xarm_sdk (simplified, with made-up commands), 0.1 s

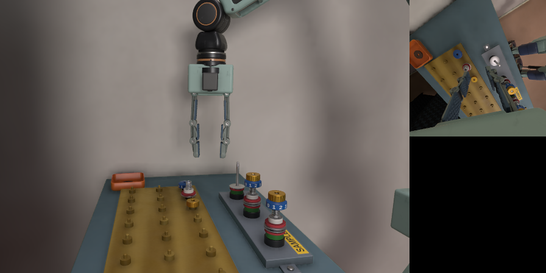R 422 -289 984, 0 0 -100, -97 25 0, 46. Base. Camera 568 377 1125, -19 -97 -17, -98 20 1
arm.set_servo_cartesian([421.8, -289.4, 984.3, -180.0, 0.0, -104.4])
arm.set_gripper_position(285)
base.move(0.0, 0.0, 0.0)

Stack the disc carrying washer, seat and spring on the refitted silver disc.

arm.set_servo_cartesian([458.9, -298.0, 962.3, -179.7, -0.1, -104.4])
base.move(-0.2, 0.0, 0.0)
